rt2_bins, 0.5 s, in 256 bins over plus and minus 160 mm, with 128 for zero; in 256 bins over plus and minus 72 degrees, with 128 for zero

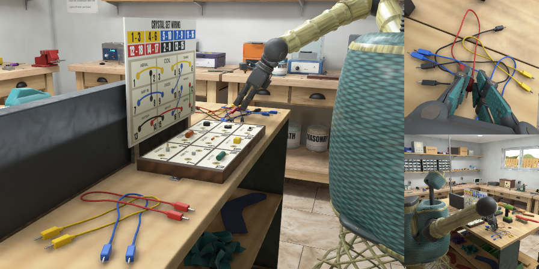R 636 -11 931, 41 29 -87, 57 -82 0, 15. Base. Camera -414 1007 1219, 75 -60 -27, -62 -79 2

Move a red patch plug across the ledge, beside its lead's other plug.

0 157 162 125 128 128 98 255 128 128 128
